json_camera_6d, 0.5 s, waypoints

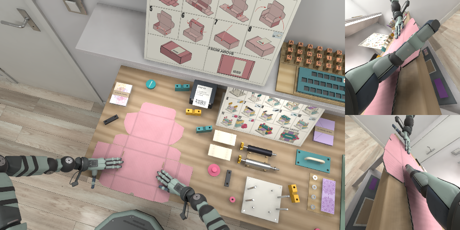R -7 342 1189, -18 20 96, -77 -64 -1, 27, tips 47 87 63, 21 122 80, 2 131 83, -16 122 79. L -322 260 1225, 27 30 92, -96 20 21, 81, tips 103 -4 28, 23 -122 79, 1 -130 84, -15 -122 80. Base. Camera 1980, -1 -35 -94
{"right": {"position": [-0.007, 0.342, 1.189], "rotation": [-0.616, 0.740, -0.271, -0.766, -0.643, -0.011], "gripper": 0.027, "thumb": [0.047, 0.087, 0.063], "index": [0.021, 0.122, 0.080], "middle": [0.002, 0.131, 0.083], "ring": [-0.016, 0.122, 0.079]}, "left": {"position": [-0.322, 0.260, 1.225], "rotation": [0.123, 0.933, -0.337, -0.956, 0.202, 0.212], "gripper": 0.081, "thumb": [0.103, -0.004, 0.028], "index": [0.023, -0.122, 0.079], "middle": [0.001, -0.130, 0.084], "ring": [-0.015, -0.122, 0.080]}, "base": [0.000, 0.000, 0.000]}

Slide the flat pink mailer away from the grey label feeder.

{"right": {"position": [-0.034, 0.401, 1.173], "rotation": [-0.609, 0.742, -0.281, -0.777, -0.629, 0.021], "gripper": 0.012, "thumb": [0.046, 0.087, 0.063], "index": [0.024, 0.120, 0.079], "middle": [0.005, 0.123, 0.092], "ring": [-0.014, 0.121, 0.081]}, "left": {"position": [-0.354, 0.318, 1.212], "rotation": [0.114, 0.931, -0.348, -0.967, 0.185, 0.176], "gripper": 0.081, "thumb": [0.103, -0.003, 0.028], "index": [0.021, -0.116, 0.086], "middle": [0.014, -0.117, 0.096], "ring": [-0.014, -0.117, 0.087]}, "base": [0.000, 0.000, 0.000]}
